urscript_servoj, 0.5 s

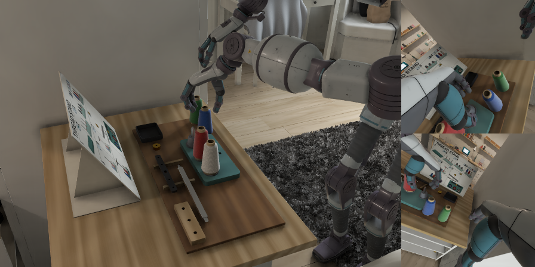R joints 38 109 -50 140 35 -50 92, 437 -484 203, 1 0 -100, 92 -39 1, 119, tips 21 -14 152, 30 130 154, 6 130 155. L joints 91 6 -89 89 51 -60 41, 650 -303 155, 0 1 -100, -66 75 1, 56, tips 21 -20 153, 34 -96 154, 9 -96 155. Torso joints 519. Camera 1340 646 807, -49 -68 -54, -81 58 0
servoj([0.6649, 1.9109, -0.8778, 2.4370, 0.6093, -0.8652, 1.6011]) # right
rq_move(0) # right
set_thumb([0.021, -0.014, 0.152]) # right
set_index([0.030, 0.130, 0.154]) # right
set_middle([0.006, 0.130, 0.155]) # right
servoj([1.5848, 0.1120, -1.5523, 1.5586, 0.8858, -1.0433, 0.7127]) # left
rq_move(136) # left
set_thumb([0.021, -0.020, 0.153]) # left
set_index([0.034, -0.096, 0.154]) # left
set_middle([0.009, -0.096, 0.155]) # left
set_torso([0.519])

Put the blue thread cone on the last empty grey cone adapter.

servoj([0.6651, 1.9103, -0.8772, 2.4377, 0.6090, -0.8664, 1.6014]) # right
set_thumb([0.021, -0.013, 0.152]) # right
servoj([1.5668, 0.0429, -1.5589, 1.5600, 0.8635, -1.0484, 0.7078]) # left
set_middle([0.009, -0.096, 0.154]) # left
